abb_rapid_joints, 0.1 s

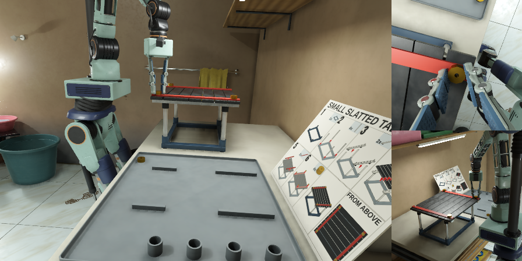R joints 46 9 11 124 -2 47 26, 325 -219 249, 0 0 -100, -87 -50 0, 26. Torso joints 418. Base. Camera 505 -1170 362, -2 96 -28, 100 4 5
MoveAbsJ [46.4,8.9,10.7,124.4,-2.5,46.7,26.2], vmax, fine, tool0;
g_MoveTo 26.0;
Set_torso [417.9];
Set_base [0.0,0.0,0.0];

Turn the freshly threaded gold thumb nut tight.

MoveAbsJ [43.1,9.1,7.0,124.3,-1.7,46.7,52.6], vmax, fine, tool0;
g_MoveTo 18.2;
Set_base [0.0,-0.1,0.0];
